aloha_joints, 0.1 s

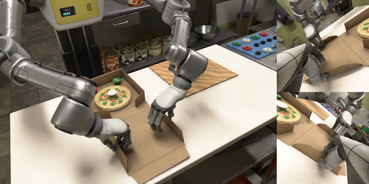R joints 64 26 -55 53 98 -68 -65, 746 -97 27, 0 0 -100, -1 100 0, 0, tips 16 37 133, 23 51 134, 7 51 133, -11 52 131. L joints 62 33 -59 66 101 -54 -51, 744 75 43, 2 -11 -99, -18 98 -11, 49, tips 13 -14 134, 24 -77 135, 6 -81 135, -11 -78 131. Torso joints 801. Base. Camera 1192 -208 579, -73 34 -60, 47 88 -8
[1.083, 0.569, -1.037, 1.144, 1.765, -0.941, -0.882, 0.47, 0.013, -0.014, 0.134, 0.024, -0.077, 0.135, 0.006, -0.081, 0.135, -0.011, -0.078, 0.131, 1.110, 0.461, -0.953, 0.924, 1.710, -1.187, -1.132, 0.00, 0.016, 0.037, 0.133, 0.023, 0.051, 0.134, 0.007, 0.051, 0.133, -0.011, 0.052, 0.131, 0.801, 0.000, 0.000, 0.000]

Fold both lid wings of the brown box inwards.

[0.994, 0.548, -0.895, 1.110, 1.884, -0.914, -1.065, 0.21, 0.015, -0.037, 0.131, 0.024, -0.073, 0.135, 0.006, -0.079, 0.134, -0.011, -0.078, 0.131, 1.110, 0.458, -0.952, 0.924, 1.711, -1.182, -1.133, 0.00, 0.019, 0.068, 0.120, 0.020, 0.034, 0.126, 0.005, 0.044, 0.130, -0.011, 0.047, 0.129, 0.801, 0.000, 0.000, 0.000]
